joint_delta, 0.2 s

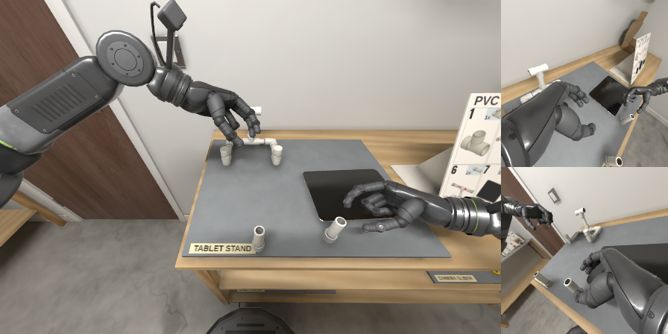R joints 131 105 -122 129 138 -44 13, 346 -229 92, -22 87 -45, 97 24 -1, 43, tips 15 18 124, 23 76 125, 7 76 125, -10 40 66, -21 39 60. L joints 105 41 -70 100 114 -62 50, 463 8 209, -46 -59 -67, -85 51 14, 44, tips 15 -17 124, 24 -76 125, 6 -77 125, -10 -40 66, -21 -39 59. Torso joints 176. Base. Head 0 35. Camera 167 -1 410, 71 0 -71, 0 -100 0

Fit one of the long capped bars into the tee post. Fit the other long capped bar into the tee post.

R506504484492517489470501t500500500r500501499l500500500 L387560525594533585451501t500500500i500501500l500500500 B500500500 E499501
